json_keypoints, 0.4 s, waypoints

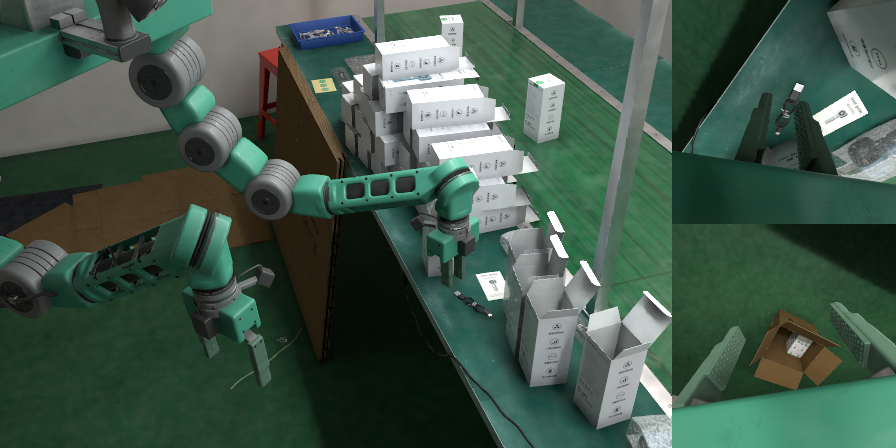R 458 -110 240, 5 5 -100, 100 -3 5, 104. L 537 442 52, 5 -1 -100, 19 98 0, 27. Base. Camera 1122 -667 1096, -51 64 -58, 80 60 -5
{"right": {"points": [452.1, -116.4, 359.7, 396.5, -108.4, 236.8, 520.3, -112.4, 243.1]}, "left": {"points": [531.2, 442.4, 171.6, 541.2, 464.8, 51.8, 532.3, 418.5, 51.7]}, "base": [0.0, 0.0, 0.000]}

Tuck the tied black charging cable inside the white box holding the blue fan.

{"right": {"points": [452.1, -116.4, 359.7, 396.5, -108.4, 236.9, 520.3, -112.5, 243.2]}, "left": {"points": [541.2, 459.0, 125.3, 550.9, 481.2, 5.5, 544.3, 434.6, 5.5]}}
